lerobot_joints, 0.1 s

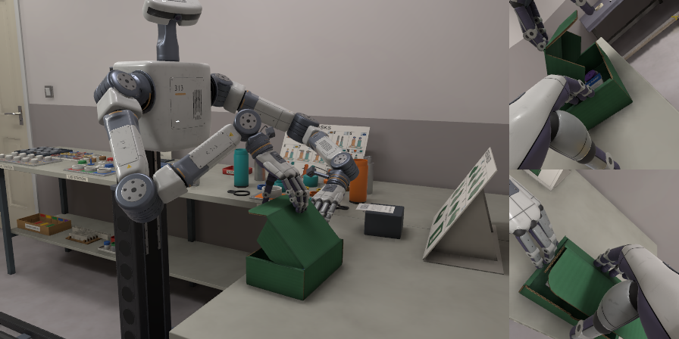R joints 37 23 -42 116 20 -99 44, 527 -95 968, -1 0 -100, 100 7 -1, 92, tips 15 -6 125, 21 101 125, 4 101 125, -13 100 122, -28 99 105. L joints 62 33 -83 74 124 -47 -77, 560 43 864, 1 -31 -95, 0 95 -31, 96, tips 15 12 123, 21 -102 125, 4 -107 125, -13 -107 121, -28 -104 102. Torso joints 743. Base. Camera 1060 -1052 1280, -53 82 -20, 84 55 0
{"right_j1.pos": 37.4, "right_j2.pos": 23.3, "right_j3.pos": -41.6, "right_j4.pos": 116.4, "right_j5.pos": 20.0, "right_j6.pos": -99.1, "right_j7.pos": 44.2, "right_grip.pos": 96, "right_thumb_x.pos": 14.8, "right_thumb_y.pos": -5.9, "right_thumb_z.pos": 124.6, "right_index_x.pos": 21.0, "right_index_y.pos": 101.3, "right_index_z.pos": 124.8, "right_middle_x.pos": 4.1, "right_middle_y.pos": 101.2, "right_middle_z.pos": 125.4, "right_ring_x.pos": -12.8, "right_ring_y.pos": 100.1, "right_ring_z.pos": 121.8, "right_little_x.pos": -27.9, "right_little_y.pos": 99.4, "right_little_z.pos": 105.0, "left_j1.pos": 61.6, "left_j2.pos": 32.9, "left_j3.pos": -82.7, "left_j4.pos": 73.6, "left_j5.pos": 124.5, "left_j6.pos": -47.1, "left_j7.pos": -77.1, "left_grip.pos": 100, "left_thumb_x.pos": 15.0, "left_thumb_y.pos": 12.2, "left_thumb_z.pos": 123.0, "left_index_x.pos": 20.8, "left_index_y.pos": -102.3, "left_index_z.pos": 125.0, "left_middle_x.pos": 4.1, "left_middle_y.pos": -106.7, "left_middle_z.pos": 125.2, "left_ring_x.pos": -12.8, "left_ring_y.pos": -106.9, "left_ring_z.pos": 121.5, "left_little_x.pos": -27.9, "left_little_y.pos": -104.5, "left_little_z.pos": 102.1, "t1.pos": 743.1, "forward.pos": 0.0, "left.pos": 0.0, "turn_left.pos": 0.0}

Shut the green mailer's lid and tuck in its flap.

{"right_j1.pos": 34.5, "right_j2.pos": 24.1, "right_j3.pos": -42.4, "right_j4.pos": 118.3, "right_j5.pos": 19.1, "right_j6.pos": -98.8, "right_j7.pos": 45.2, "right_grip.pos": 93, "right_thumb_x.pos": 14.8, "right_thumb_y.pos": -5.3, "right_thumb_z.pos": 124.2, "right_index_x.pos": 21.0, "right_index_y.pos": 97.3, "right_index_z.pos": 125.8, "right_middle_x.pos": 4.1, "right_middle_y.pos": 98.2, "right_middle_z.pos": 125.4, "right_ring_x.pos": -12.7, "right_ring_y.pos": 100.1, "right_ring_z.pos": 121.8, "right_little_x.pos": -28.6, "right_little_y.pos": 99.4, "right_little_z.pos": 105.2, "left_j1.pos": 62.2, "left_j2.pos": 32.0, "left_j3.pos": -84.7, "left_j4.pos": 72.5, "left_j5.pos": 122.6, "left_j6.pos": -46.9, "left_j7.pos": -75.4, "left_grip.pos": 90, "left_thumb_x.pos": 15.0, "left_thumb_y.pos": 12.6, "left_thumb_z.pos": 123.5, "left_index_x.pos": 20.2, "left_index_y.pos": -91.1, "left_index_z.pos": 127.8, "left_middle_x.pos": 4.7, "left_middle_y.pos": -99.4, "left_middle_z.pos": 126.4, "left_ring_x.pos": -12.8, "left_ring_y.pos": -106.3, "left_ring_z.pos": 121.4, "left_little_x.pos": -28.1, "left_little_y.pos": -104.1, "left_little_z.pos": 102.3, "t1.pos": 742.4, "forward.pos": 0.0, "left.pos": 0.0, "turn_left.pos": 0.0}
